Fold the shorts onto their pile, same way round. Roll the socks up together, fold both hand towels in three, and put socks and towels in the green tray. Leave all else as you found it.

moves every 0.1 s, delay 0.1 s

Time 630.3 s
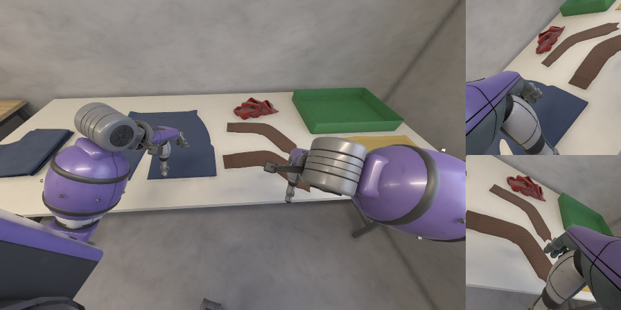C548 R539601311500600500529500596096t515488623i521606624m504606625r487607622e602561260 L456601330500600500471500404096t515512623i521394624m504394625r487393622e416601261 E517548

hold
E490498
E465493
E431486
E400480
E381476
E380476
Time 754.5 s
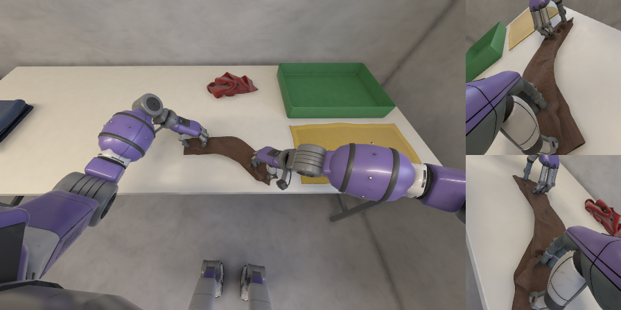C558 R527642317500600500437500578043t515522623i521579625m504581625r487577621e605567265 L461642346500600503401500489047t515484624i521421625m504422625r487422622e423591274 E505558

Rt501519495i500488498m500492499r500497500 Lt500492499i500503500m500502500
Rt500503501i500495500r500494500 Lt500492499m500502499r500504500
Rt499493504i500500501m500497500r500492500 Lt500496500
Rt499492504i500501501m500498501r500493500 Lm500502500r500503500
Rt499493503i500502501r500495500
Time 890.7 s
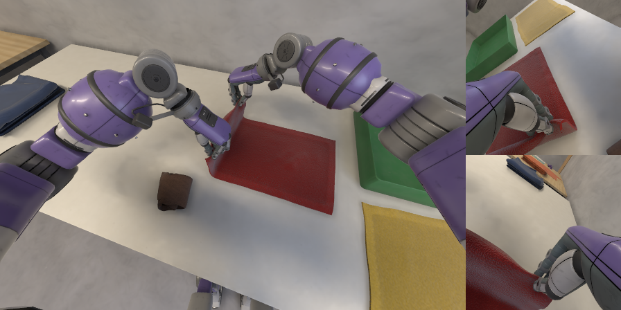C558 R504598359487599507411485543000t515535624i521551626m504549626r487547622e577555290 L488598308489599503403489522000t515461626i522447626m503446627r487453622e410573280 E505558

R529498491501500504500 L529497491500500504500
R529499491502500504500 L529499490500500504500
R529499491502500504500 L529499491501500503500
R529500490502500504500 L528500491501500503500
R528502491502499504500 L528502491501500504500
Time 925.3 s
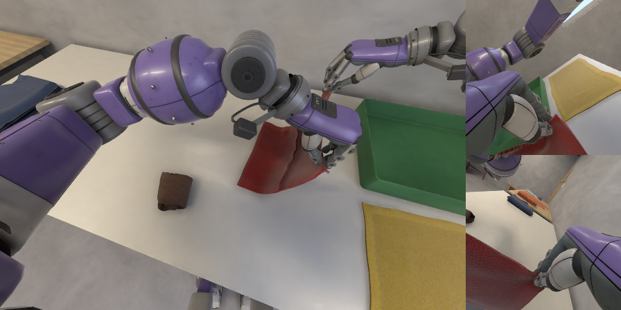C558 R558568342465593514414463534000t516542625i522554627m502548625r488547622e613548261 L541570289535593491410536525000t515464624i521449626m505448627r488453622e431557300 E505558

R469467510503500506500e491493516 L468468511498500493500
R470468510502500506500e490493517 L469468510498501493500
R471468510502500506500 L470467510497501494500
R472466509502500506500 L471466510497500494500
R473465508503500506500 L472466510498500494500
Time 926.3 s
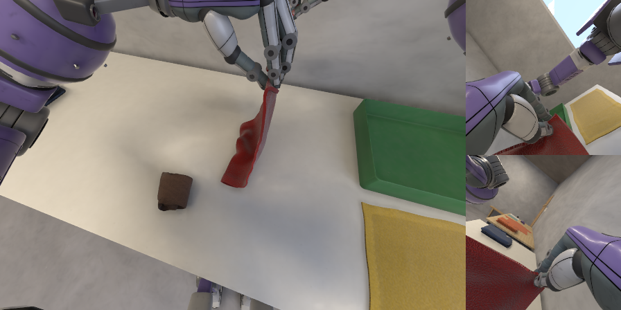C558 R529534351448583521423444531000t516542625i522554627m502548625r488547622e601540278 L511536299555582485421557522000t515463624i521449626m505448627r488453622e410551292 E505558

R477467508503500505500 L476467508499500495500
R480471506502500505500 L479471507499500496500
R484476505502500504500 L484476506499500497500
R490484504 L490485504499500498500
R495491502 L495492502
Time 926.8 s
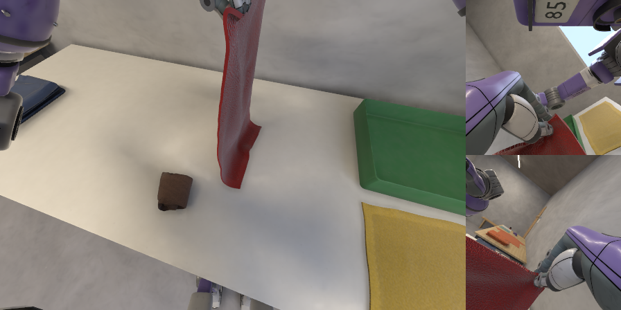C558 R517516355441577524428436528000t516542625i522554627m502548625r488547622e593533285 L499518303562577483426564521000t515463624i521449626m505448627r488453622e406546291 E505558

R499498500500501501500 L499498500
hold
hold
hold
hold
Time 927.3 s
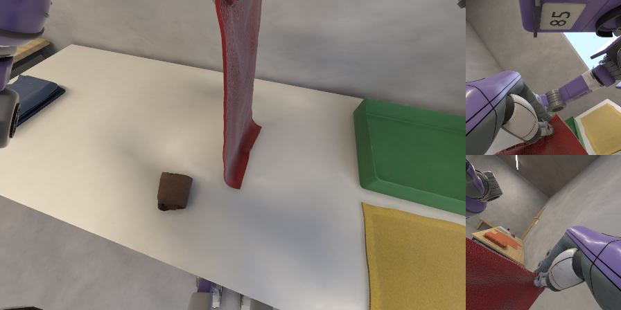C558 R516515355440576524429436529000t516542625i522554627m502548624r488547622e593533285 L498517303562577483426564521000t515463624i521449626m505448627r488453622e406546291 E505558

hold
hold
hold
hold
R498498501 L497497501
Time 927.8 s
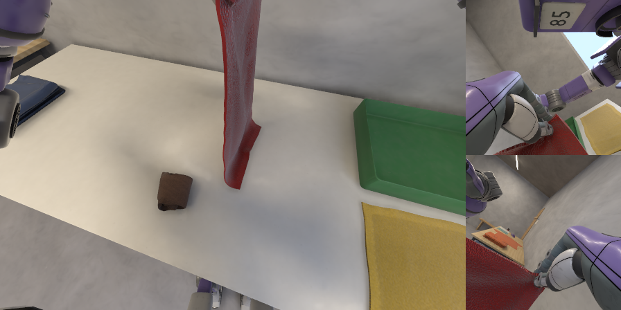C558 R516515355440576524429436529000t516542625i522554627m502548624r488547622e593533285 L498517303562577483426564521000t515463624i521449626m505448627r488453622e406546291 E505558

R495495502 L494494502
R490490503 L491491503500500499500e496494498
R487487503500499501500 L488488504
R486486504 L486487505500500499500
R487488504501500501500 L486487505499500498500
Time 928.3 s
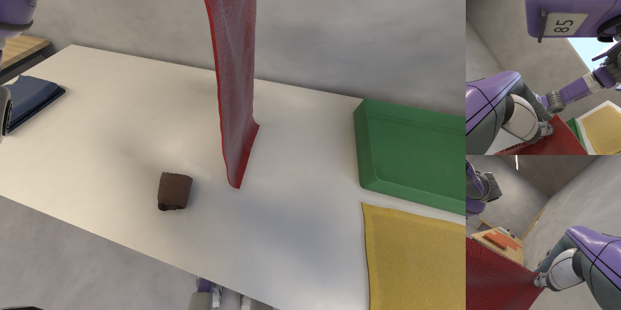C558 R512511357440576524429435528000t516542625i522554627m502548624r488547622e590531287 L495513304562576483427565521000t515463624i521449626m505448627r488453622e405544291 E505558

R487486504501501502500 L486486505
R487487504 L487487505
R490489503501500501500 L490490503500500499500
R493493502 L493492502
R496497501
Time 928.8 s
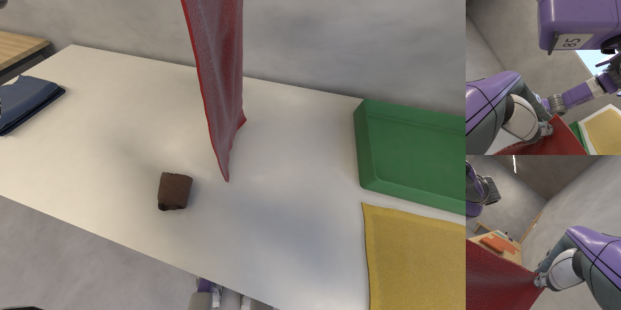C558 R505504359438575525431433527000t516542625i522554627m502548624r488547622e584526291 L487506307565574482429567520000t515463624i521449626m505448627r488453622e404541290 E505558

hold
L500500500
hold
hold
R505503498 L505503499
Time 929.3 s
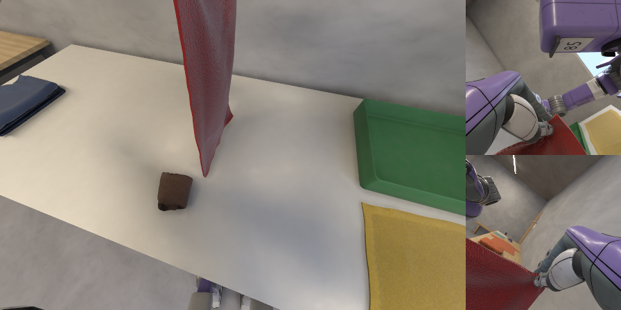C558 R505504359438574525431433527000t516542625i522554627m502548624r488547622e583526291 L487506307564574482429567520000t515463624i521449626m505448627r488453622e404541290 E505558

R511506497499500499500 L511507497500500501500
R518510495499500498500 L518511494501500502500
R521513493499500498500e517505491 L522513492501500502500
R524516492499500498500e520507488 L524516492501500503500e505502504
R525518492499500497500 L526517492501500503500e506501504
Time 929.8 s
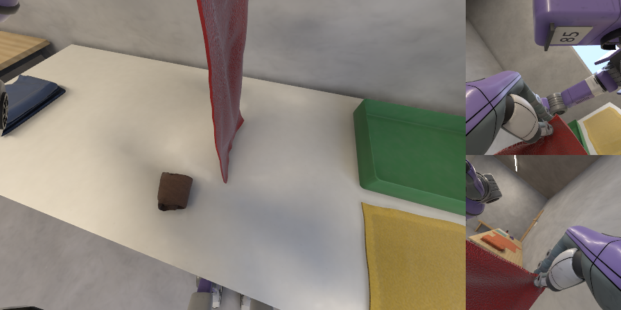C558 R512508356440576524429435528000t516542625i522554627m502548624r488547622e591529287 L495511304563576483427565521000t515463624i521449626m505448627r488453622e406543292 E505558

R525519492499500497500 L526518491501500503500
R525519492498499497500 L525520492501500503500
R525521492498499497500 L524521492501500503500
R523520492499500497500 L524520492501500503500
R523522492499500497500 L524521492
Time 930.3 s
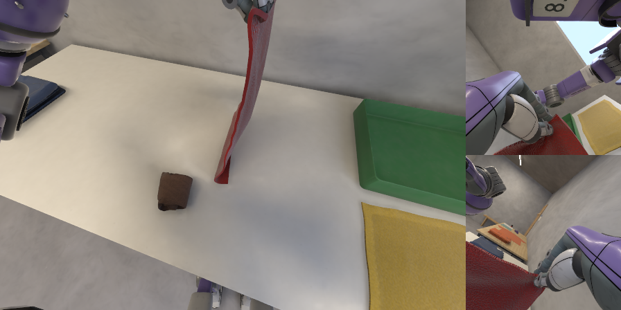C558 R524518353443579522426439529000t516542625i522554627m502548625r488547622e598534282 L507520301558580484423560522000t515463624i521449626m505448627r488453622e410544294 E505558

R523522493499500497500 L523521492501500502500
R522522493498500497500 L523522493501500503500
R522522493498500497500 L523523493501500503500e510502505
R522523493499500497500 L523523493501500503500
R522524493499500497500 L522523492501500503500
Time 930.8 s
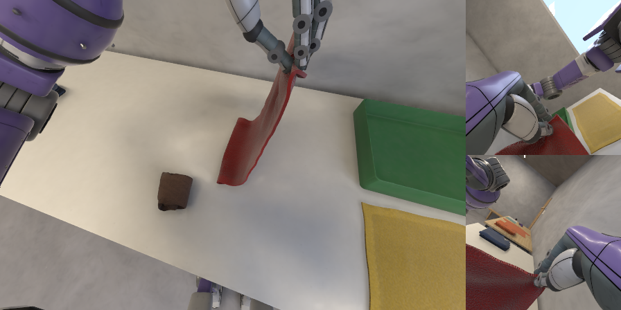C558 R536530349448583521423444531000t516542625i522554627m502548625r488547622e605539274 L519532297554583485420556523000t515463624i521449626m505448627r488453622e416547297 E505558

R522524493499499497500 L522524492501500503500
R522524493498499497500e511504485 L522524493501500503500
R521523493498500496500 L522523493501499504500
R521523493498500496500 L522523492501499504500
R521523493499500496500 L522523492501500504500
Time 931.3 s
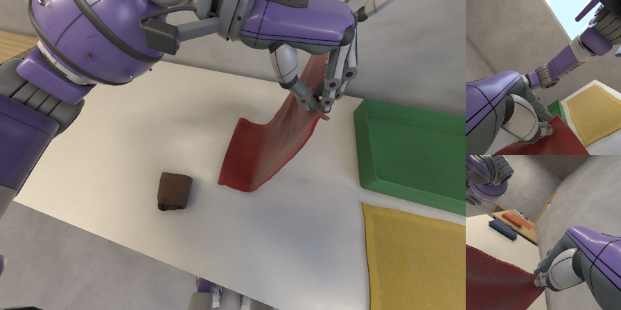C558 R549543344453587519420450532000t516542625i522554627m502548625r488547622e611543265 L532545292548587486417550523000t515463624i521449626m505448627r488453622e425550300 E505558

R522524493498500496500 L523524493501500504500
R522523494498500495500 L523523493501500504500
R521523494498500495500 L522523493501500504500e519500505
R521523493498500495500 L522523493502500504500
R521523493497500494500 L522522493502500505500
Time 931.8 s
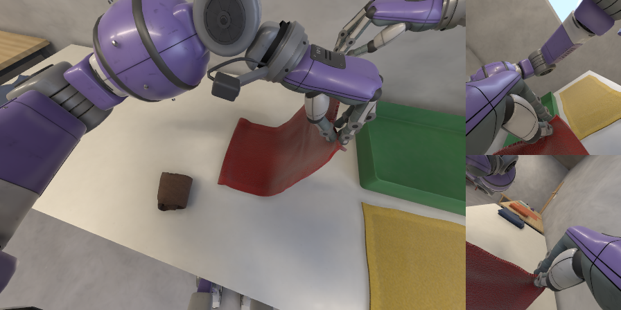C558 R561556341460590516416457533000t516542625i522554627m502548625r488547622e615545259 L544558289541590488413543525000t515463624i521449626m505448627r488453622e435551303 E505558

R521524493497500493500 L522523492502500505500
R521523493497500493500 L523523493502500505500
R521523493497500493500 L523524493502500505500
R521523494497500493500 L522524492502500506500
R521524494497500492500 L522524492502499506500
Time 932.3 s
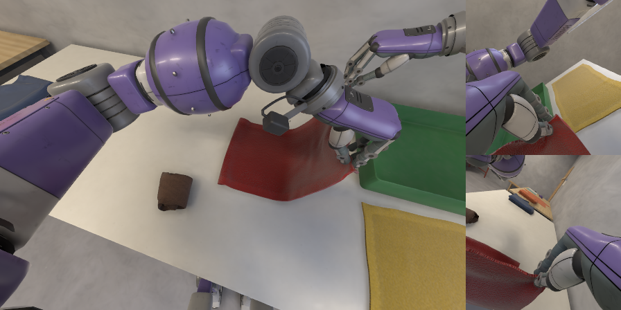C558 R572567337470595512412468535000t516542625i522554627m502548625r488547622e617546256 L554569285534594490410535526000t515463624i521449626m505448627r488453622e446552304 E505558

R520523494497500492500e503497494 L522522493502499506500
R519522493497500493500 L521521493502500506500
R518520494497500493500 L519520493502500505500
R514517495498500494500 L515516495501500504500
R510512497498500495500 L511512497501500503500
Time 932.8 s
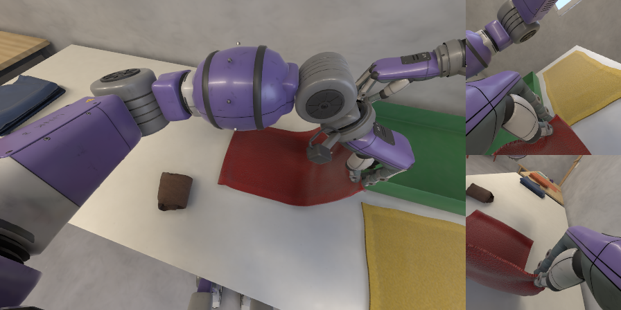C558 R583581334484599506408483536000t516542625i522554627m502548625r488547622e618546253 L566583281522597494406523527000t515463624i521449626m505448627r488453622e462554304 E505558

R505506499 L506506498
hold
hold
hold
hold
hold
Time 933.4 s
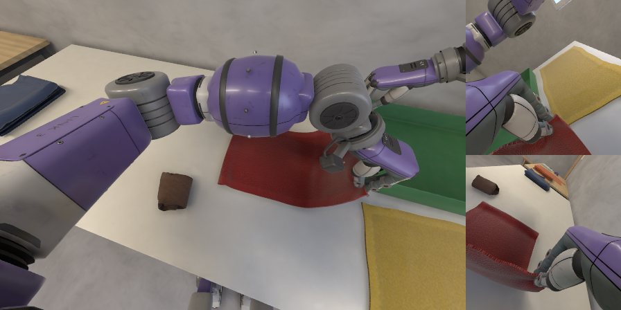C558 R585583333487599505408486537000t516542625i522554627m502548625r488547622e618546253 L568585281520598494406521527000t515463624i521449626m505448627r488453622e464554303 E505558

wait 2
R498504500500500499500 L499505500
R495509501499500498500 L497510500
R491514502499500496500 L495514501499500499500
R488517503498500495500 L493516502e489509499
R485519504498500494500 L491518502500500498500e487510499
R483519505498500493500 L489518502500500497500e484512497
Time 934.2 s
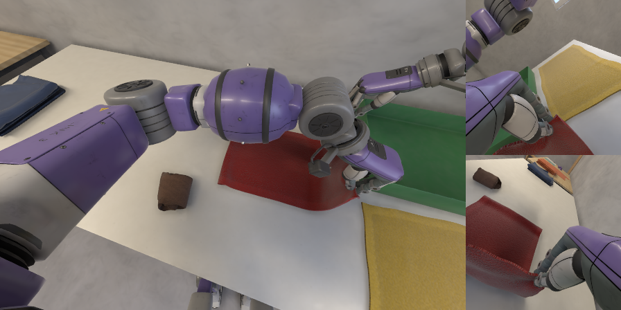C558 R582588334492600503407492537000t516542625i522554627m502548625r488547622e617548254 L566590281521597494406522527000t515463624i521449626m505448627r488453622e461557303 E505558

R481517505497500492500 L486517503499500497500
R480516505497500492500 L484515505499500496500
R478516506497500492500 L482514506498500495500
R478515507497500491500 L481513505498500495500
R478515507496500491500 L481514505499500496500
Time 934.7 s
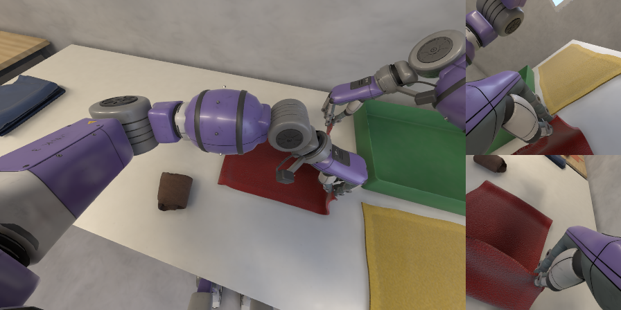C558 R572598337508600497407508537000t516542625i522554627m502548625r488547622e611551263 L558600283529595492408530526000t515463624i521449626m505448627r488453622e447566300 E505558

R480516506497500492500 L482515505499500496500
R481518505497500492500 L483517505499500496500
R483519505497500493500e486502517 L484517505498500497500
R483519505497500493500 L485518504499500497500
R484520505498500494500 L486519504499500497500
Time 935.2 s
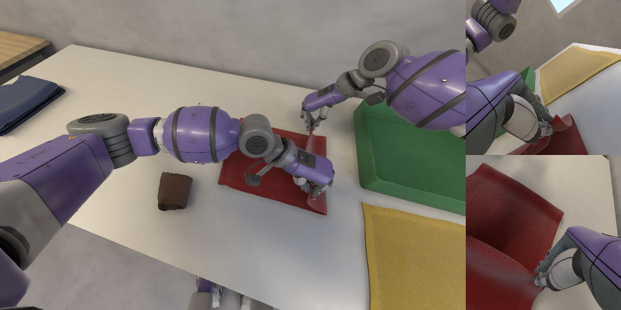C558 R563607339521597492409523536000t516542625i522554627m502548625r488547622e605553271 L550607285535593490410537525000t515463624i521449626m505448627r488453622e438570296 E505558

R485520505498500494500 L488518503499500497500
R487518504498500495500 L489517503499500497500
R490515503499500496500 L491515503
R493512502499500497500 L493511502500500499500
L497506501500500499500
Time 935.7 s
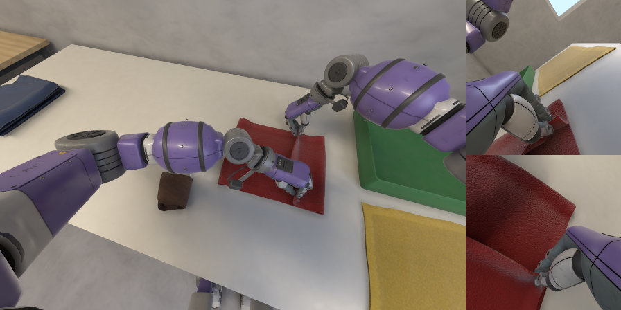C558 R556616341531594488412533535000t516542625i522554627m502548625r488547622e597556277 L544616287540591489412542525000t515463624i521449626m505448627r488453622e431576290 E505558

R499502500
R500500500
hold
R499499500 L499499500
R498496501 L498496501e498494504
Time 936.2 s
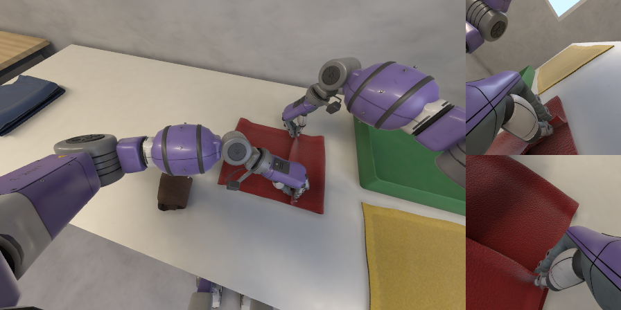C558 R555618342532594487413534535000t516542625i522554627m502548625r488547622e596556278 L543618287541591489413542525000t515463624i521449626m505448627r488453622e431577289 E505558

R496492502500500501500 L496492502500500501500e496491505
R492489503 L492489503
R488488503501500501500 L489488503500500501500
R486493504 L488493504
R486499505 L488499504
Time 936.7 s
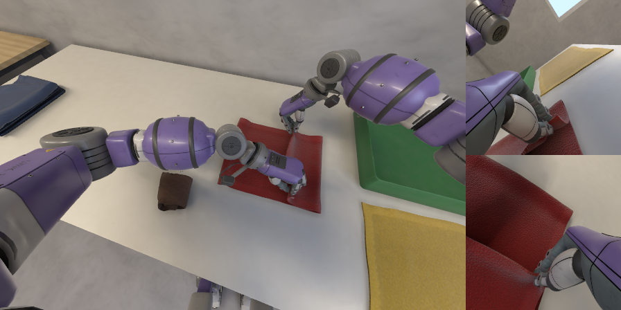C558 R551613343531594488412533535000t516542625i522554627m502548625r488547622e595555279 L539613289540591489412541525000t515463624i521449626m505448627r488453622e428573291 E505558

R487506505 L487506504
R487510505499500499500 L487510504500500499500
R489512503 L489512504
R491510502500500499500 L492510503500500499500
R496506501 L496506501
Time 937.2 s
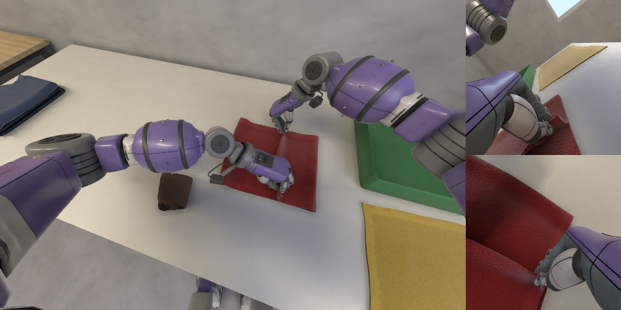C558 R544618345532594487413534535000t516542625i522554627m502548625r488547622e588557283 L533617291541591489413542525000t515463624i521449626m505448627r488453622e422575287 E505558

hold
hold
hold
R500496500501500502500t504537479i497474487m502493495r499502500 L500496500501500502500t505463480i498521489m500514491r499498500
R500491500501500504500t502515492i499492496m501506499r499508500 L499492500501500504500t502483492i499502498m499499497r499492500
R499489500501500504500t500486499i499513499m501518501r498527502 L499490500501500505500t500509499i500483500m498481500r499476500
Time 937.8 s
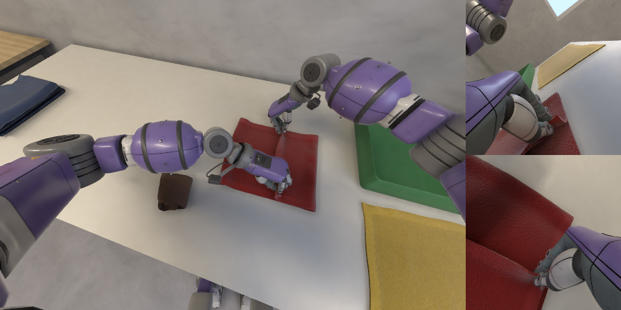C558 R543617345530595488412532535000t516543625i522554627m502548624r487548622e589557283 L532617291539591489412541525000t515463624i521449626m507448627r487452622e422574287 E505558

R498490501502500504500t499475500i499520499m501521501r499526500 L499490501501500505500t500519500i500478500m497482499r499474500
R498491501502501504500t500471500i499522498m502519500r501519500 L498490501502500505500t500523501i500477499m498484498r501481500e501485510
R499492501501501504500t499482500i500514499m501514500r502507498 L498491501502499505500t500515501i500487499m500489498r501491499
R498491501501501503500t500495500i500504500m501507501 L497491501501499505500t500505500i500496499m500494499
R496491501501500503500 L497492501501500505500i500501500
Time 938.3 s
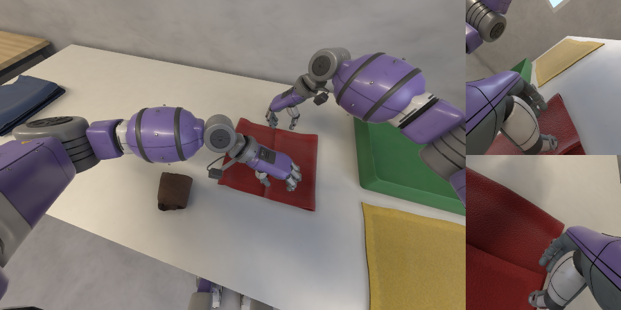C558 R542612346523597491410525537044t515516624i521577625m504574625r487575622e591557281 L531612291531595492408532525043t515483624i521424625m504426625r487425622e422568292 E505558

R496492501501500503500r500501500 L496492501501500505500t500499500
R496494501501501502500t500501500i500499500m500499500 L496493501501499505500
R498496501501501501500 L498495501
hold
L500500500
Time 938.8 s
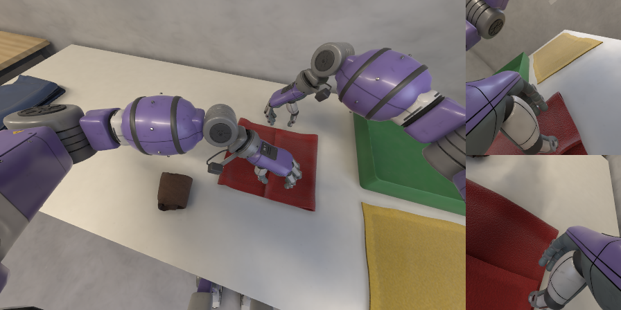C558 R541609346520598492410521538042t515518624i521576625m504575626r488576621e592556281 L529609292524597494406524525042t515482624i521425625m504424625r488424621e422563295 E505558

hold
R499500500 L499500501
R494498501500500501500e499496503 L494498502501500501500
R487495504501500502500 L486496504501500503500
R478493507501499503500 L476494508501500504500
R471492509501499504500 L468493511501500505500
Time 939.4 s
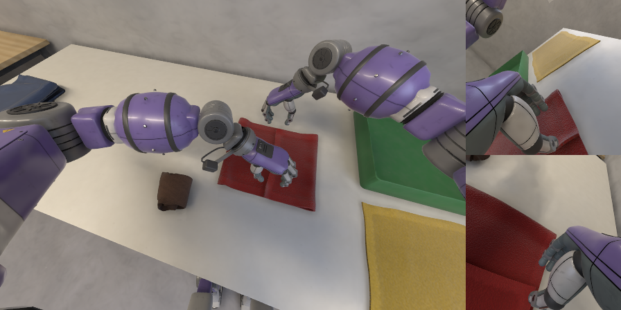C558 R537607347518598493409519538042t515518624i521576625m504575626r488576621e591555282 L525607293521598495406522525042t515482624i521425625m504424625r488424621e420562294 E505558

R467494509502499504500 L465495512501500505500
R468497509502499504500 L465497511501500505500e477486491
R467500509502499504500 L465500511501500505500e478486490
R468503509502499503500 L466503511501500505500
R468507509501499503500 L466507511501500504500
